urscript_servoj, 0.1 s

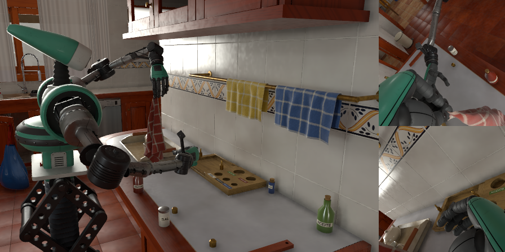R joints 18 71 -38 109 161 -26 -17, 450 -150 175, -8 98 -18, 100 8 -2, 46, tips 15 16 124, 21 77 125, 4 78 125, -13 78 122, -27 80 109. L joints 118 35 -89 89 134 -83 -47, 416 37 393, 5 8 -100, 26 96 9, 0, tips 14 -48 123, 22 -52 126, 5 -49 125, -12 -47 122, -28 -49 109. Torso joints 334. Base. Camera -86 -1313 591, 43 87 -23, 90 -45 -1
servoj([0.3207, 1.2372, -0.6645, 1.9046, 2.8067, -0.4557, -0.2890]) # right
rq_move(132) # right
set_thumb([0.015, 0.016, 0.124]) # right
set_index([0.021, 0.077, 0.125]) # right
set_middle([0.004, 0.078, 0.125]) # right
set_ring([-0.013, 0.078, 0.122]) # right
set_little([-0.027, 0.080, 0.109]) # right
servoj([2.0657, 0.6132, -1.5558, 1.5503, 2.3358, -1.4460, -0.8185]) # left
rq_move(255) # left
set_thumb([0.014, -0.048, 0.123]) # left
set_index([0.022, -0.052, 0.126]) # left
set_middle([0.005, -0.049, 0.125]) # left
set_ring([-0.012, -0.047, 0.122]) # left
set_little([-0.028, -0.049, 0.109]) # left
set_torso([0.334])
set_base([0.000, 0.000, 0.0000])

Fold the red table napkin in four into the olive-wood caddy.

servoj([0.3193, 1.2377, -0.6635, 1.9046, 2.8079, -0.4563, -0.2902]) # right
set_thumb([0.015, 0.017, 0.124]) # right
set_middle([0.004, 0.077, 0.125]) # right
servoj([2.0572, 0.5775, -1.5386, 1.5189, 2.3417, -1.5136, -0.8970]) # left
rq_move(254) # left
set_thumb([0.020, -0.080, 0.102]) # left
set_index([0.019, -0.027, 0.114]) # left
set_middle([0.005, -0.038, 0.119]) # left
set_ring([-0.012, -0.048, 0.122]) # left
set_little([-0.028, -0.050, 0.109]) # left
set_base([0.000, 0.000, -0.0001])
